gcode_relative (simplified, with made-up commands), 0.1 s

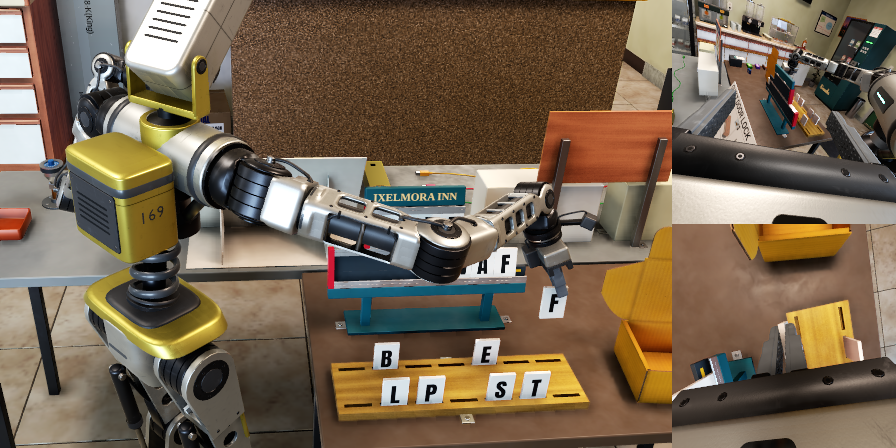R 526 -547 973, 25 -31 -92, -65 -76 7, 6. L 269 241 1222, 38 -92 -7, -92 -39 8, 110. Base. Camera -680 -1042 1804, 64 58 -50, 68 -73 4

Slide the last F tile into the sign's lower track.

T1 G91 G1 X9.9 Y15.9 Z8.0 A-0.9 B0.6 C0.0 S0.0
